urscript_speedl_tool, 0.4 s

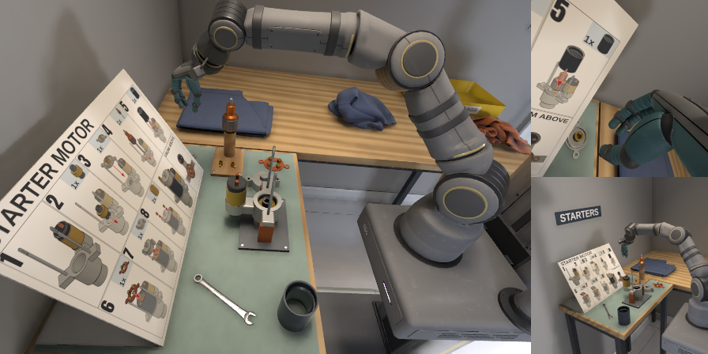R -139 328 575, 2 100 2, -84 1 54, 21, tips 13 23 104, 20 56 105, 6 56 105. Base. Camera 516, 8 68 73, 99 -12 0

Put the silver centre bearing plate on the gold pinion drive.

speedl(in_tool([-0.009, 0.097, 0.206, 0.00, 0.00, 0.11]), a=5)
rq_move(189)
set_thumb([0.000, 0.000, 0.000])
set_index([0.000, 0.000, 0.000])
set_middle([0.000, 0.000, 0.000])
set_base([0.000, 0.000, 0.000])
